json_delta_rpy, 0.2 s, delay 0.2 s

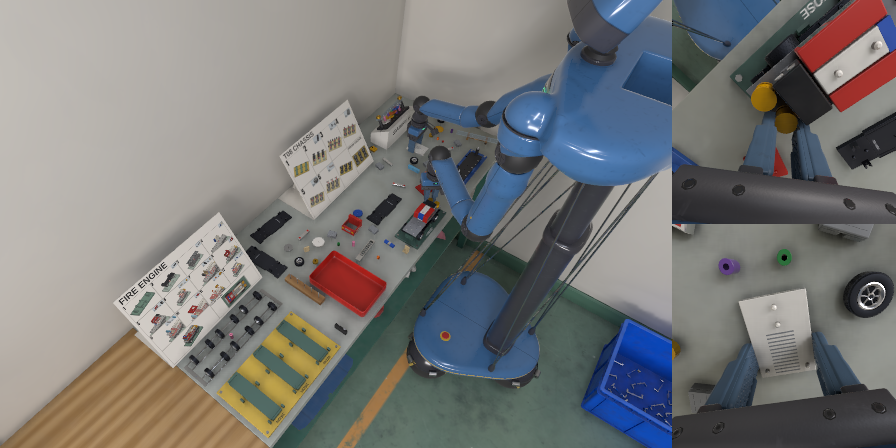R 598 -297 15, 0 0 -100, -4 100 0, 58. L 366 -11 72, 0 0 -100, 77 64 0, 20. Base. Camera -78 1191 1444, 38 -50 -78, -80 -60 0

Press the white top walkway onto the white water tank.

{"right": {"grip": 0.51}, "left": {"grip": 0.38}}
